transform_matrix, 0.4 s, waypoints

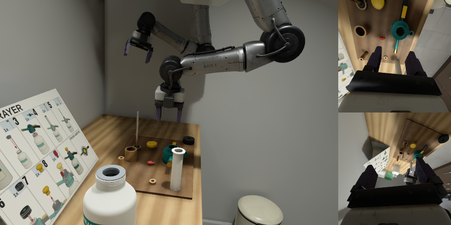R 262 -196 375, 16 39 -91, -92 -27 -28, 94. L 105 136 199, -3 -18 -98, -99 13 0, 59. Base. Camera 134 919 450, -3 -96 -29, -100 1 8
right matrix: 0.359 -0.919 0.162 0.262 -0.879 -0.274 0.391 -0.196 -0.315 -0.283 -0.906 0.375; gripper: 0.094
left matrix: -0.123 -0.992 -0.028 0.105 -0.975 0.126 -0.181 0.136 0.183 0.005 -0.983 0.199; gripper: 0.059
base: 0.000 0.000 0.000

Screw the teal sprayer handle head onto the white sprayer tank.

right matrix: 0.359 -0.919 0.163 0.262 -0.879 -0.274 0.391 -0.196 -0.315 -0.283 -0.906 0.375
left matrix: -0.255 -0.967 0.003 0.081 -0.967 0.255 -0.011 0.105 0.010 -0.005 -1.000 0.142
